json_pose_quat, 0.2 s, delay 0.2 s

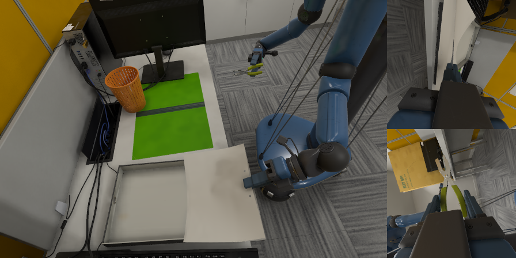R 305 -137 735, 25 97 0, -6 1 -100, 60. L 349 557 832, 85 15 -50, 49 9 87, 2. Base. Camera 402 849 1436, 18 -62 -76, -98 -14 -11
{"right": {"position": [0.305, -0.137, 0.735], "rotation": [0.703, -0.699, 0.112, -0.067], "gripper": 0.060}, "left": {"position": [0.349, 0.557, 0.832], "rotation": [0.321, 0.556, 0.664, 0.384], "gripper": 0.002}, "base": [0.000, 0.000, 0.000]}

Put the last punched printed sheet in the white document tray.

{"right": {"gripper": 0.059}, "left": {"rotation": [0.321, 0.555, 0.664, 0.384], "gripper": 0.016}}
